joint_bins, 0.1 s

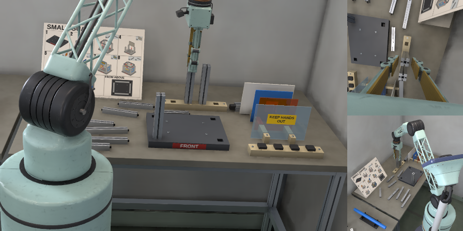R joints 31 41 88 0 51 -121, 760 -440 197, -1 1 -100, 100 0 -1, 50. Torso joints 161. Base. Camera -1125 -141 888, 89 -12 -44, -8 -99 9

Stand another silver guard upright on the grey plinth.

128 130 129 128 125 128 72 128 128 128 128
